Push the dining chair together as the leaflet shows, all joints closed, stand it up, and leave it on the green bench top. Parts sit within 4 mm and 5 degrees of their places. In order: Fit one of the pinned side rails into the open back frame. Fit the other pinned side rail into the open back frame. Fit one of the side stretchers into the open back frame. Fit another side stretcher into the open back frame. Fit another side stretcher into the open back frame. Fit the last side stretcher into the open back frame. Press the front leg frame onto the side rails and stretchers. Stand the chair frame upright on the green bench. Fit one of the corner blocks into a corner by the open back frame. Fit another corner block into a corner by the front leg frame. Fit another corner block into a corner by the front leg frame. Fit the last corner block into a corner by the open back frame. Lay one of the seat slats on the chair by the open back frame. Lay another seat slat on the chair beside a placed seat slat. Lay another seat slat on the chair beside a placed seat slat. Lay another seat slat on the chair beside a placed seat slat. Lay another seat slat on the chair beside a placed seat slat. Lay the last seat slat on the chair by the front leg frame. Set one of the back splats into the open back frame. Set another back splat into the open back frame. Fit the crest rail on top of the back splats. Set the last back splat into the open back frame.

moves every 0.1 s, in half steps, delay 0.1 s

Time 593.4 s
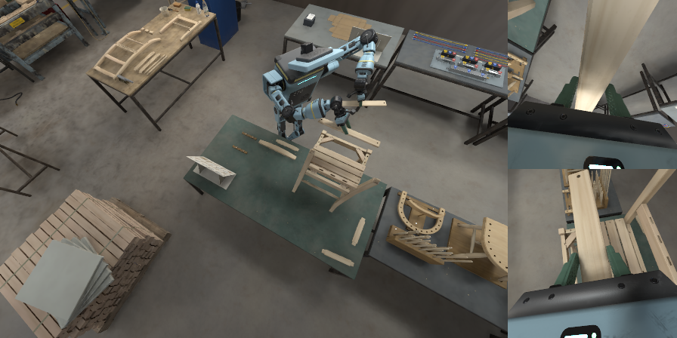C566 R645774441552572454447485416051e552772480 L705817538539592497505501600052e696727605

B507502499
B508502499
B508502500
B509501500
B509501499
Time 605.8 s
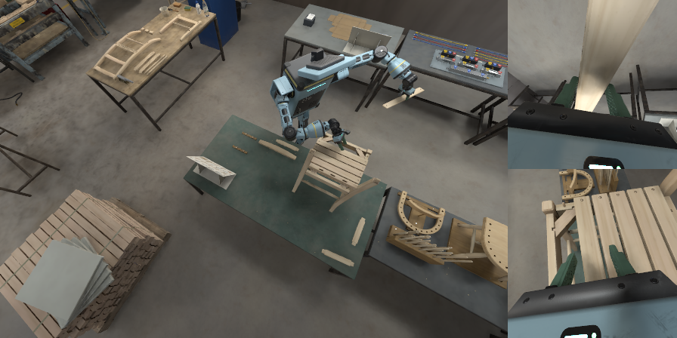C566 R656827441551573454447485416060e550804463 L808829558540591505457514589052e731761608

B480491462
B476489452
B471487444
B468485437
B465484432
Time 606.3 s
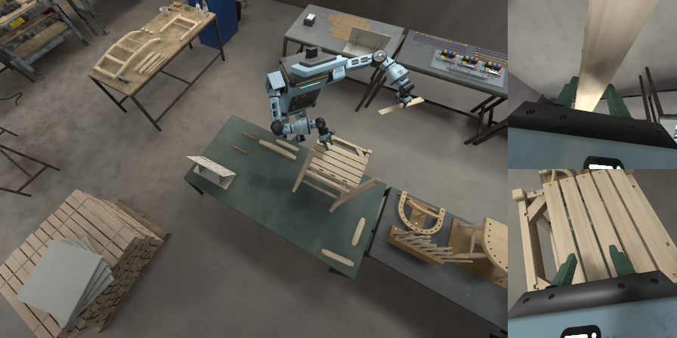C566 R622827441543573446434485426060e520804483 L792829532541591498472514595052e725761592

B462483426
B460483423
B459482420
B458482419
B458482419
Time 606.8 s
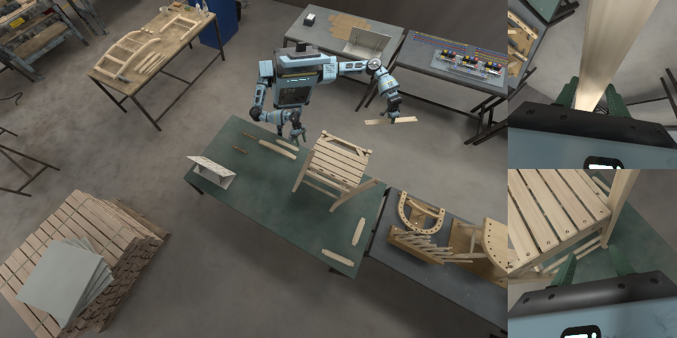C566 R567827455526573436416485448060e480804525 L756829494538591487500514599052e708761570

B458483420
B460483423
B462483426
B465484432
B468486438
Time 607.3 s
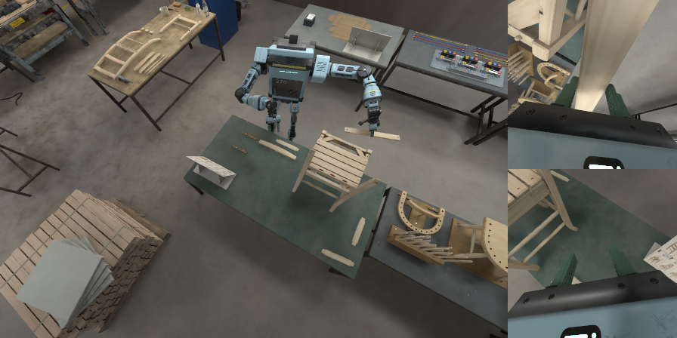C566 R518826485507572431405485474060e455804575 L710829468533591476529514595052e687761555

B472488445
B476489452
B481491461
B485493471
B490495481
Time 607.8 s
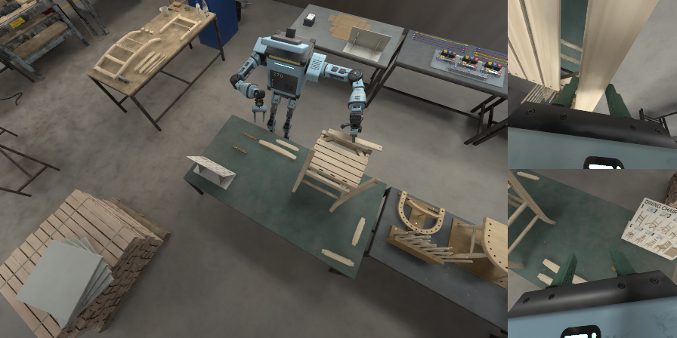C566 R493826510495572431401485492060e447804607 L678829458528591470545514588052e673761548

B495497490
hold
hold
hold
hold
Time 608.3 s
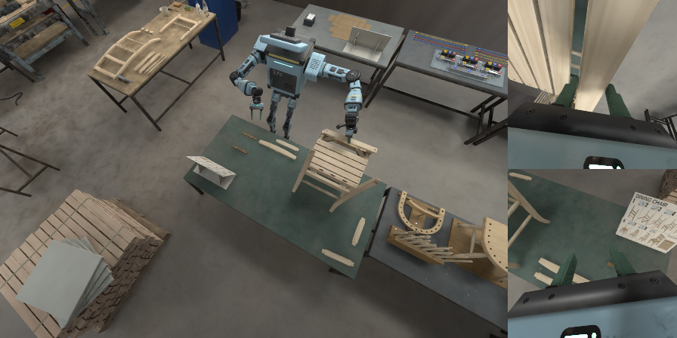C566 R490827513493573432401485495060e447804610 L673829457527591470548514587052e671761548

hold
L481494492500502500500
L465494482500504500500
L465506482500506500500
L476520488
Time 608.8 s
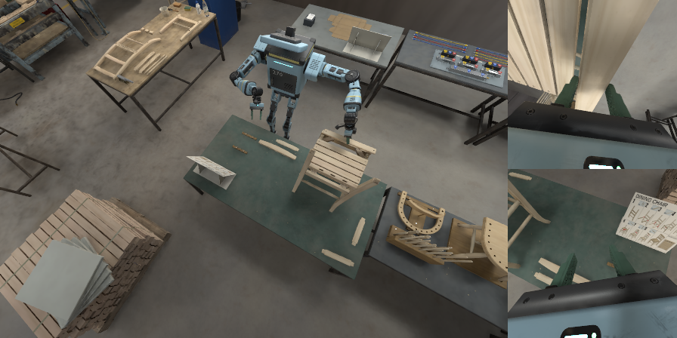C566 R490827513493573432401485495060e447804610 L669829455527591469549514586052e667760545

L489530495500502500500
L496532499
L500522500
hold
hold
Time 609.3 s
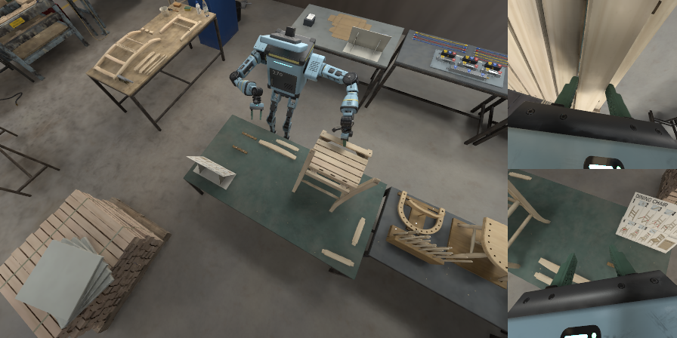C566 R490827513493573432401485495060e447804610 L666836454526591469551514585052e666762543

hold
hold
L498502498498500500500
L495504495498502500500
L495508497498502500500
L496508499
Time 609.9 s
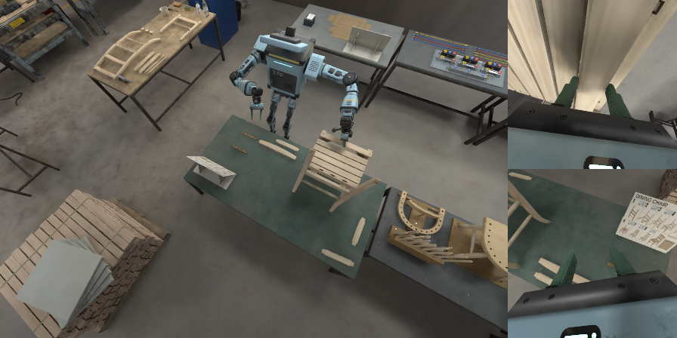C566 R490827513493573432401485495060e447804610 L666836453526591468551515585052e665762543

L500510500
L500508500
L500506500
L500506500
L500506500
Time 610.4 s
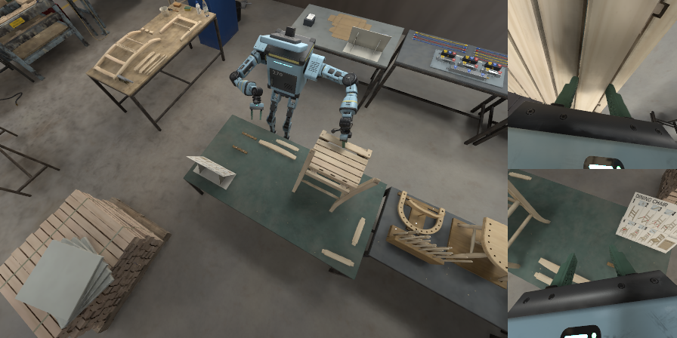C566 R490827513493573432401485495060e447804610 L666839453526591468551515584052e665763542

L500506500
L500506502
L500506502
hold
hold
